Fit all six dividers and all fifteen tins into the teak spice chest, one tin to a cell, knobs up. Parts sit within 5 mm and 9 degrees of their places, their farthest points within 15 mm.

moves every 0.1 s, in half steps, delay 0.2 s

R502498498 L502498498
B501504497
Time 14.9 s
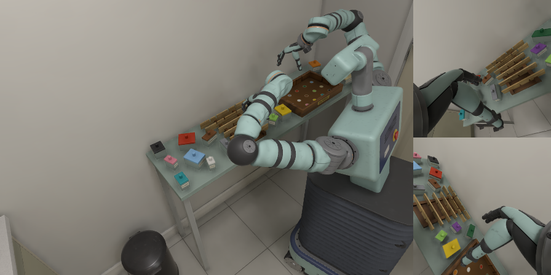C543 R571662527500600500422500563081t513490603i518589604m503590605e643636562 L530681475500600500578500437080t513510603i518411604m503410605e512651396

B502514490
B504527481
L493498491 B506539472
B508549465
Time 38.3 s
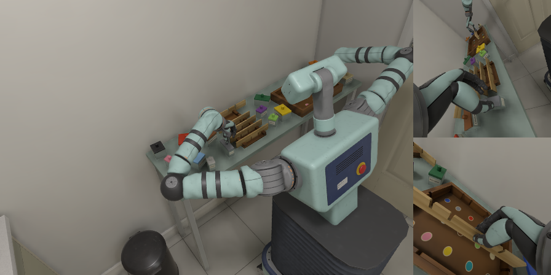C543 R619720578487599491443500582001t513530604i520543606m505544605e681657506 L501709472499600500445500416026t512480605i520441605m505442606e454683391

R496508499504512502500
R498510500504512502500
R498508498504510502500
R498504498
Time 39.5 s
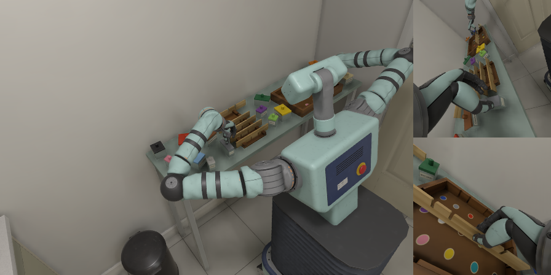C543 R618726578485599496450496587001t514530604i520543606m505544605e681657507 L501709472500600500446500416026t512480605i520441605m505442606e454683391

R500506498
Rt501511497i499498498
hold
R500502498
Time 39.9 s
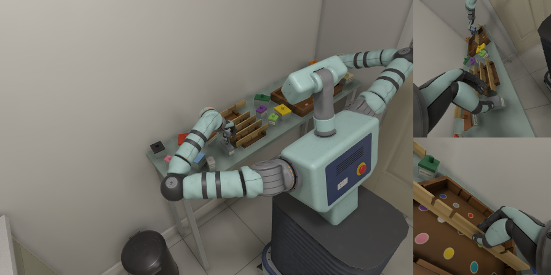C543 R618727578486599497450496587001t514530604i519543606m505544605e681658507 L501709472500600500445500416026t512480605i520441605m505442606e454683391

R500496498
R500490498
R500486498502498500500
R502486496504494499500
R502486496506494499500
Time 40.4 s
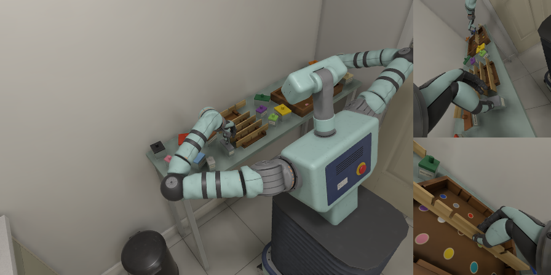C543 R618726579486599497450496586001t514530604i519543606m505544605e681657507 L501709472500600500446499416026t512480605i520441605m505442606e454683391

R502488496504496499500
R500494498502496498500t500511496m500496498
R500500498
R500508498
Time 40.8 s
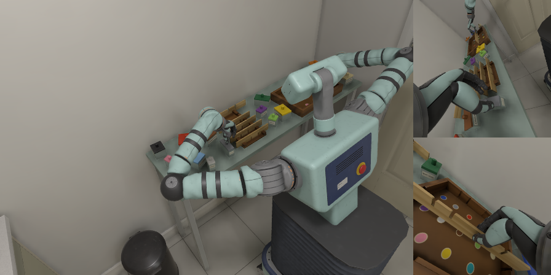C543 R619724578487599500446494584001t513530604i519543606m505544605e681656506 L501709472499600500446500416026t512480605i520441605m505442606e454683391

R501514496
R499510496
R497504496500500502500
R498504498498500504500
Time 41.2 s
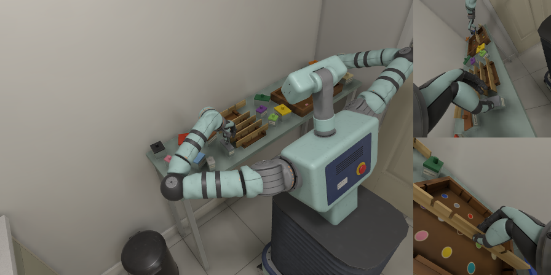C543 R618727578487599500446493584001t513530604i519543606m505544605e681657507 L501709472499600500446499416026t512480605i520441605m505442606e454683391

R502504498497500506500
R502502498498500504500i500498498
hold
hold
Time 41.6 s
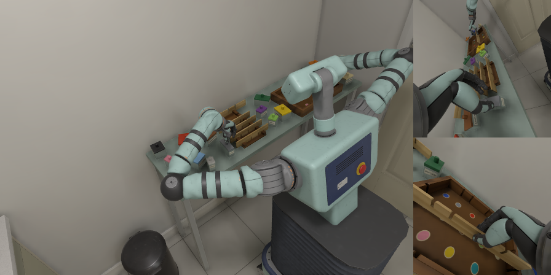C543 R618728578484599498446493584001t513530604i519543606m505544605e681658507 L501709472499600500446499416026t512480605i520441605m505442606e454683391

hold
R502496500494502501500t501519492i499495497m499492495
R500500500488502502500t503530485i497489494m499487492
R500508500t504533481i497487493m499485490
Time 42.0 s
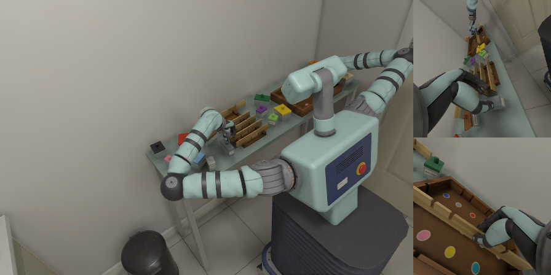C543 R618728578484599495447495584000t513530604i520542606m505544605e681658508 L501709472499600500446500416026t512480605i520441605m505442606e454683391

R502518500t504534481i497486493m499484491
R502522498i498484492m499484490
R502524498m499483490
R500524500i497484492
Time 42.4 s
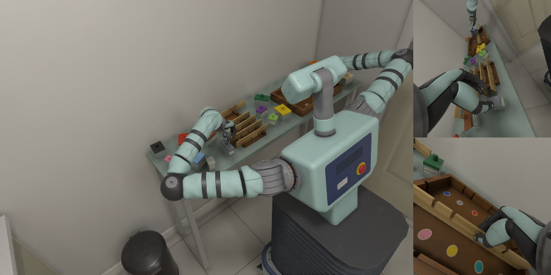C543 R619732578483598492447498585000t512532604i518543606m505544605e680660510 L501709472499600500445500416026t512480605i520441605m505442606e454683391

R500520498
R500512498i496485493m498483489
hold
hold
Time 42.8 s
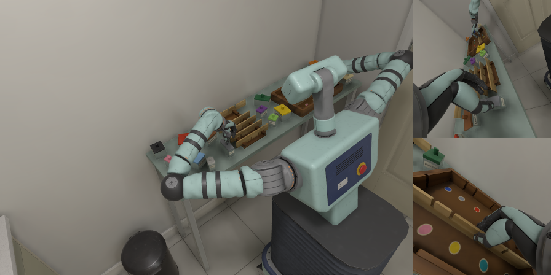C543 R619736579483598493447497585000t513531604i520542605m505543605e680662511 L501709472499600500445500416026t512480605i520441605m505442606e454683391

hold
R500504498t502518493i498493497m499491495
R500502498500500500500t500501500i501500500m500499500
R500500498t500499500i500501500m500501500
R500498498t500499500i500502500m500502500
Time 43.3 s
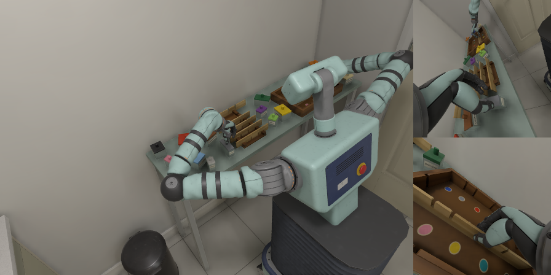C543 R618736579483598493447497585000t513530604i520543606m505544605e680662511 L501709472500600500445500416026t512480605i520441605m505442606e454683391

R502494498t500499500i500502500m500502500
R502486496t500499499i500503500m500503500
R501472496t500493499i500512500m500509500
R497456496t500489500i500515500m500512500
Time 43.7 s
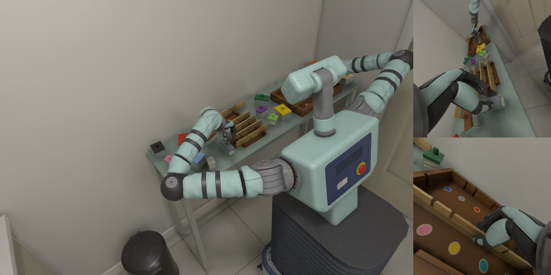C543 R619735579483598492447497585005t512528604i520545606m505546605e680661510 L501709472499600500446499416026t512480605i520441605m505442606e454683391

R477438493502500498500t500492501i500511500
R453430488t500497501
R426446482500498498500
R406466478501498496500
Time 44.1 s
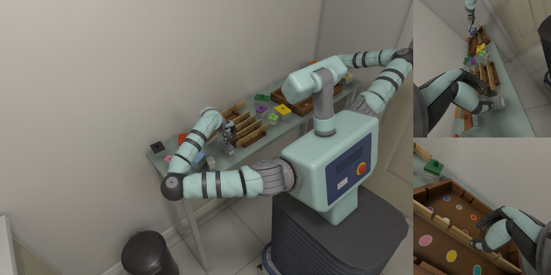C543 R613723577484599493447497585026t512519605i520558606m505558605e680658509 L501709472499600500446499416026t512480605i520441605m505442606e454683391

R398484477502500496500
R396494475502500496500e458542557
R394498474502498498500
R392498474502498498500
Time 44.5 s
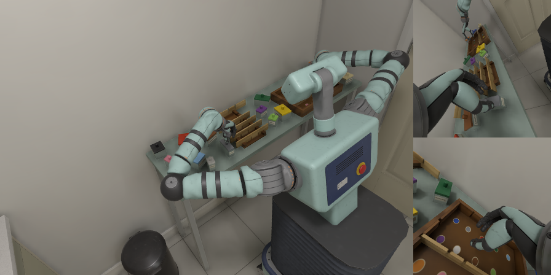C543 R592720573488599494446498584026t512520605i520558606m505558605e674666518 L501709472499600500446499416026t512480605i520441605m505442606e454683391

R394498474502498496500
R396498475502498496500
R396500475
R396500475502500496500
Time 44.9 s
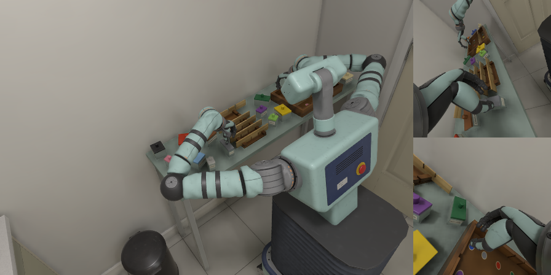C543 R568720567491599496445498583026t512520605i520558606m505558605e658675531 L501709472499600500446499416026t512480605i520441605m505442606e454683391

R396498475502498496500
R397498473502498496500
R399500473502498496500
R398500475502498498500
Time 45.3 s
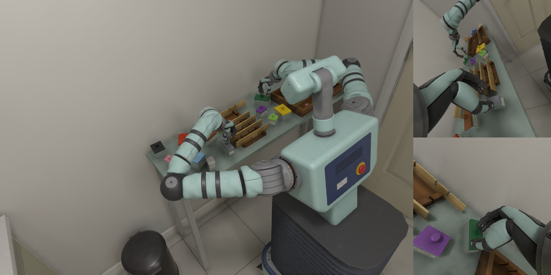C543 R544720562494600497444499583026t512520605i520558606m505558605e635680539 L501709472499600500446499416026t512480605i520441605m505442606e454683391

R396498477502498498500
R396500475502498496500
R398500475
R402502477504500499500
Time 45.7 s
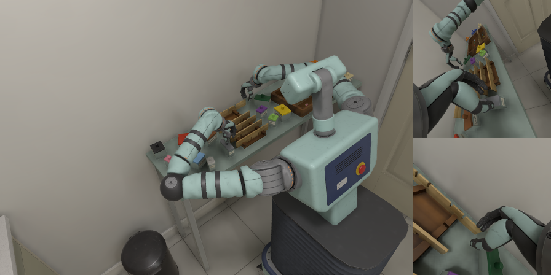C543 R521721556497600498443500582026t512520605i520558606m505558605e611682538 L501709472499600500446499416026t512480605i520441605m505442606e454683391

R410506478504498499500
R418514481502498498500e410504460
R437524486
R461530491502500500500
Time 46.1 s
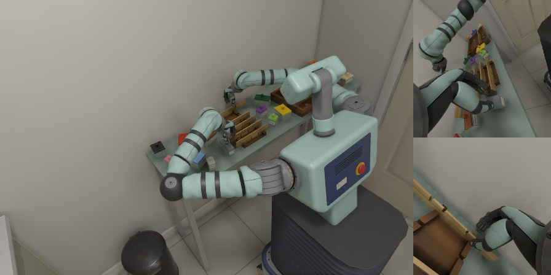C543 R500723552500600499442501582026t512520605i520558606m505558605e589683531 L500709472499600500446500416026t512480605i520441605m505442606e454683391

R484526496
R498514502
R504504501
hold
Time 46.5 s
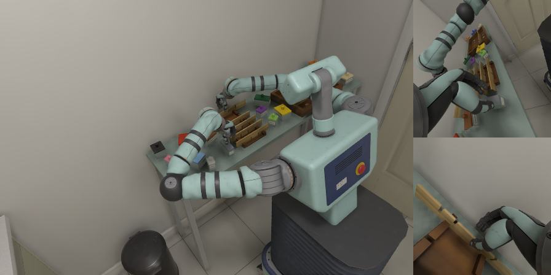C543 R494729550501600500442500582026t512520605i520558606m505558605e583685527 L500709472500600500446500416026t512480605i520441605m505442606e454683391

hold
hold
hold
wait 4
R506496501
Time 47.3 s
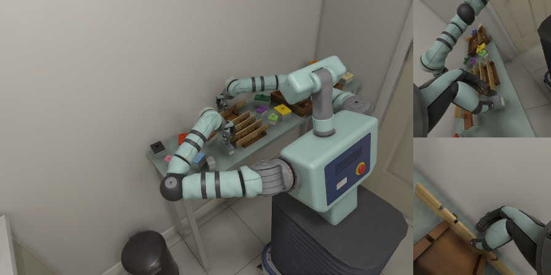C543 R494729550500600500442500582026t512520605i520558606m505558605e583685527 L500709472500600500446500416026t512480605i520441605m505442606e454683391

hold
hold
hold
R504506497t500507500i500494500m500496501
R504516497
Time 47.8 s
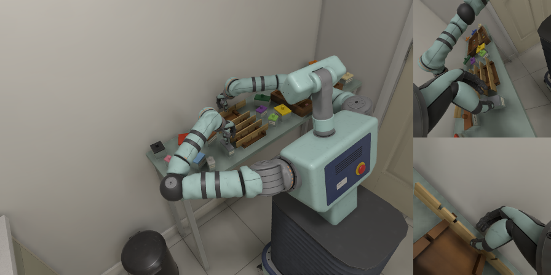C543 R494729551500600500442500582026t512520605i520558606m505558605e583685527 L500709472500600500446500416026t512480605i520441605m505442606e454683391

R504518499i500493500m500495500
R504518499t500506499i500493499m500494499
R504518499t500506500i500493500m500494500
R506514499500498500500i500494500m500495500
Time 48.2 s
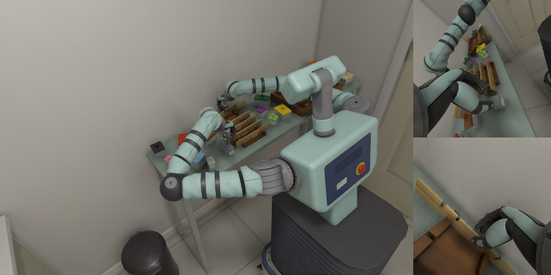C543 R495733550500600500442500582014t512526605i520552606m505554606e584688527 L500709472500600500446500416026t512480605i520441605m505442606e454683391

R504506499t500504500i500494500m500495500
R504500499t500505500m500494500
Rt500501499i499499499
Rt501504499i499496499m500499499
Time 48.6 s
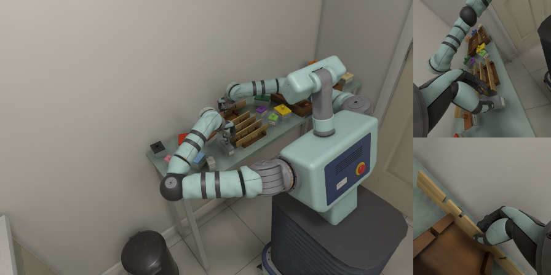C543 R495736550500600500442500581003t512531605i521546606m505547606e584689527 L500709472500600500445500416026t512480605i520441605m505442606e454683391

Rt501508497i498493498m500498497
Rt501512496i498492497m499496497
Rt501512496i498492497
Rm499495498
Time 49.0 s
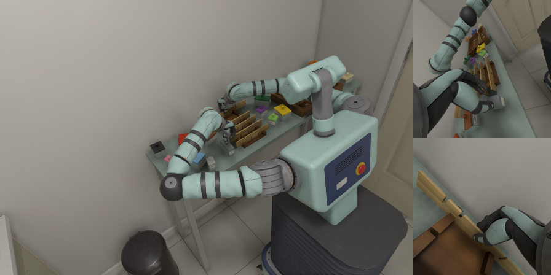C543 R495736550500600500442500581001t513532605i521545606m505546605e584689527 L500709472500600500446500416026t512480605i520441605m505442606e454683391

R502494498i498492497
R502490498
R504472499
R506452499
R516430502
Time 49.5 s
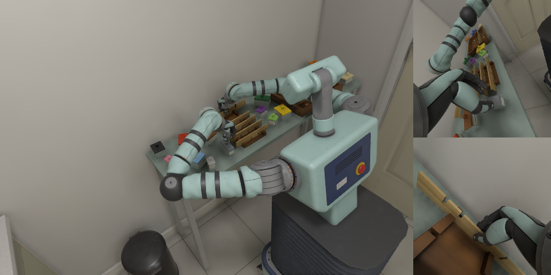C543 R495735550500600500442500581001t512532605i521545606m505546605e584688528 L500709472500600500445500416026t512480605i520441605m505442606e454683391

R531418508
R560426516
R586444523e576470534
R601466529
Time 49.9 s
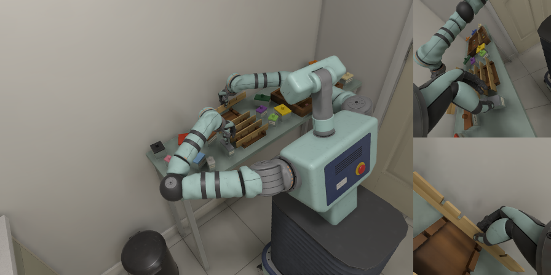C543 R500720552500600500441500581001t512532605i521545606m505546605e591681532 L500709472500600500445500416026t512480605i520441605m505442606e454683391

R607484530
R609494530
R609496532
R609498532498502500500
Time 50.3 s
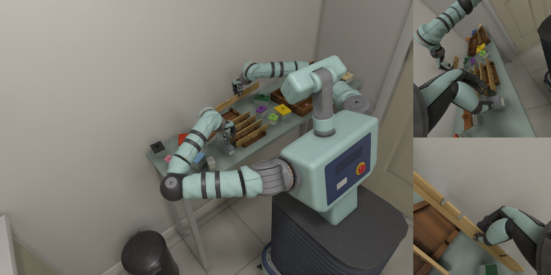C543 R521714558500600501441499581001t512532605i521545606m505546605e613678538 L501709472500600500446500416026t512480605i520441605m505442606e454683391

R609498530
R609498530
R609498530
R609496530
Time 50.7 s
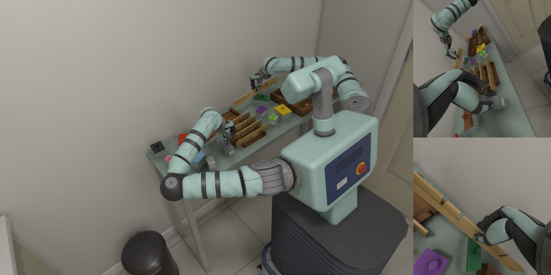C543 R545713565499600500442499581000t512532605i521545606m505546605e636677538 L501709472500600500445500416026t512480605i520441605m505442606e454683391

R607496530
R607498530
R607496530
R607496530
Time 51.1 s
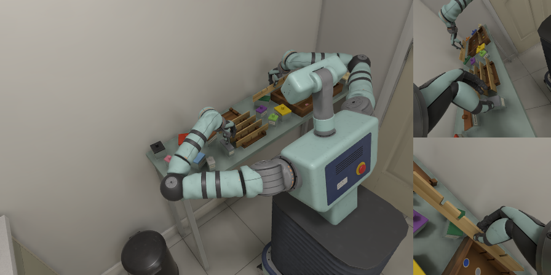C543 R569714573499600500442500581000t512532605i521545606m505546605e657674531 L501709472500600500445500416026t512480605i520441605m505442606e454683391

R603498529
R601500529
R595504526
R582514521
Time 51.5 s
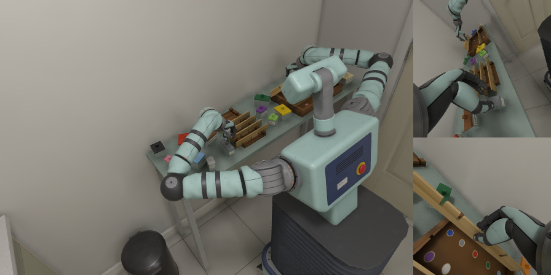C543 R592714580499600500442500581000t512532605i521545606m505546605e671667521 L501709472500600500445500416026t512480605i520441605m505442606e454683391

R564524516
R539526509
R514522502
R502512498
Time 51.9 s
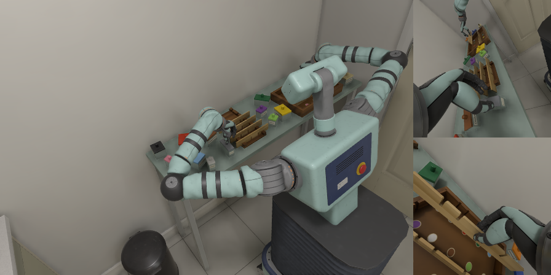C543 R609718585499600500442500582000t512532605i521545606m505546605e676664516 L501709472499600500446500416026t512480605i520441605m505442606e454683391

hold
hold
hold
hold
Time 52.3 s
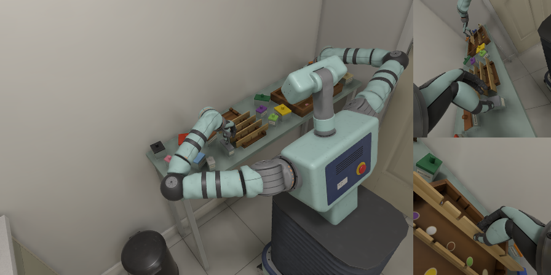C543 R610721585500600500442500582000t512532605i521545606m505546605e676665516 L501709472499600500445500416026t512480605i520441605m505442606e454683391

R500496498
hold
R498496498
R496496498
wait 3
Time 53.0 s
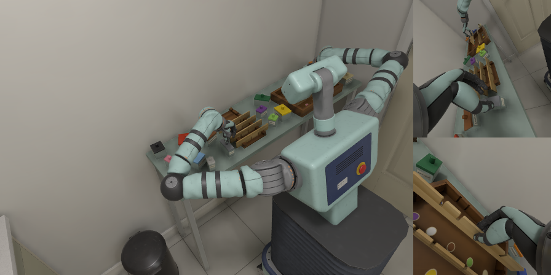C543 R609721585500600500442500582000t512532605i521545606m505546605e676665516 L501709472499600500446499416026t512480605i520441605m505442606e454683391

R501502496502504502500
R502508496501506504500
R502508496501506504500
R501506496501506504500
R501504496
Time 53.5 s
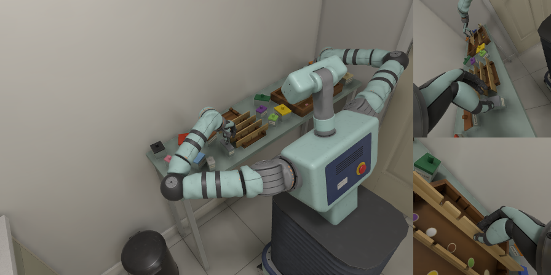C543 R609722585498600500445498583000t512532605i521545606m505546605e676665516 L501709472499600500445499416026t512480605i520441605m505442606e454683391

R502504498
R502510498
R500514498500500502500
R502510500
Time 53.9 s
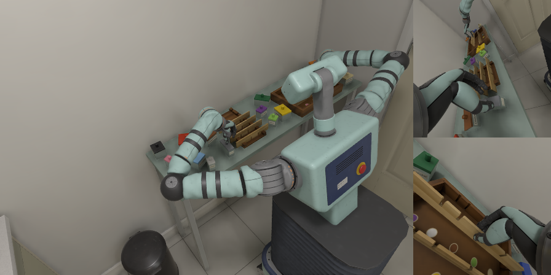C543 R609725585496600501446497584000t512532605i521545606m505546605e677665516 L501709472499600500446500416026t512480605i520441605m505442606e454683391

R504504501502500498500
R502502498502500496500
R498504498505500495500
R498504498
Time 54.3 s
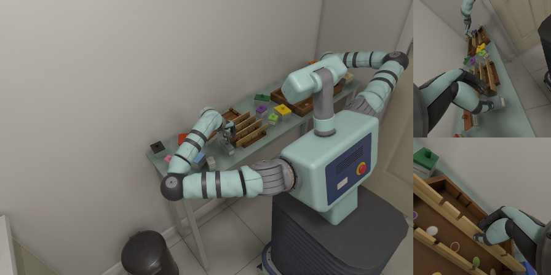C543 R610727585497600502446497584000t512532605i521545606m505546605e676666516 L501709472499600500446500416026t512480605i520441605m505442606e454683391

hold
hold
R501500496498500504500t503519492i497488495m500491495
R501502496497498508500t504530484i495483492m499486492
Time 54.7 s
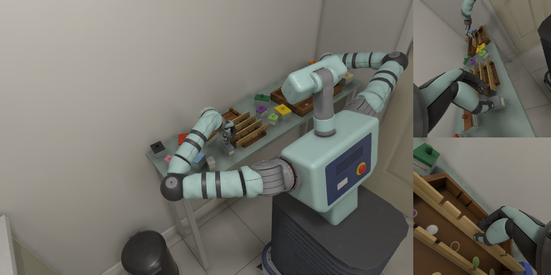C543 R609727585499600504446496584000t512532605i521545606m505546605e676666516 L501709472500600500446500416026t512480605i520441605m505442606e454683391

R502510498t505533480i494481490m499484490
R502518498t505534480m498485491
R500522498t505533481i494481490
R502526498
